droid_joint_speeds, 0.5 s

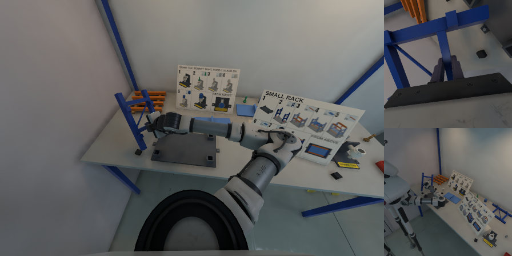R joints 56 85 -94 134 -123 42 139, 682 215 162, 45 66 -60, -54 -33 -78, 18. Torso joints 669. Base. Head 0 49. Camera 249 -1 638, 66 0 -75, -1 -100 0

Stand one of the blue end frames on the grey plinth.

[0.51, -0.23, -0.56, -0.13, -0.27, -1.48, -0.92, 1.00, 0.000, 0.000, 0.000, 0.000, 0.00, 0.00]
